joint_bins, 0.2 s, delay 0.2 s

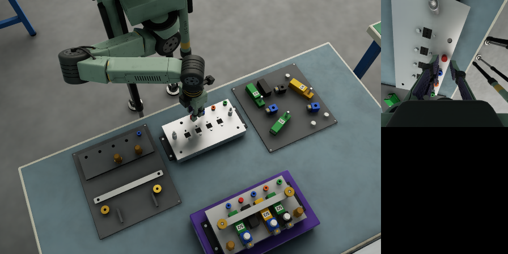R joints 75 111 -65 131 -58 94 -46, 536 -13 74, -1 0 -100, -96 -29 1, 25. Torso joints 573. Base. Camera 1079 -246 1149, -41 17 -90, 41 91 -2

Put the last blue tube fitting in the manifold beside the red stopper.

152 115 133 125 122 143 102 59 128 128 128 128
